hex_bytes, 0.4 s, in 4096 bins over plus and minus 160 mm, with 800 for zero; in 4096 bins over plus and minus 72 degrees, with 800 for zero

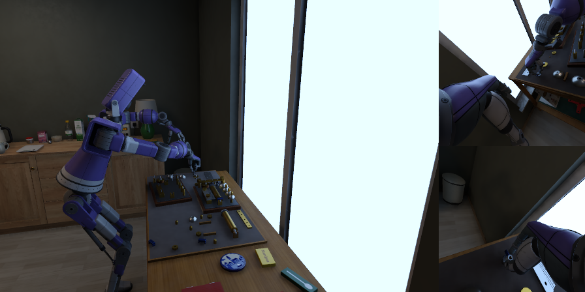R -183 699 1874, 0 100 0, 63 0 78, 6, tips 15 32 124, 15 63 125, 6 43 74, -10 40 66. L -342 540 2069, 0 100 0, -96 0 27, 96, tips 15 12 123, 21 -106 124, 4 -106 125, -13 -107 122. Base. Camera 748, 0 27 96, 100 0 0

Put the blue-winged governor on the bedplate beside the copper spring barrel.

800800800800800800FFF8058478028037C3802800800800800800800800800800800800800000800800800800800800800800800800800800800800800
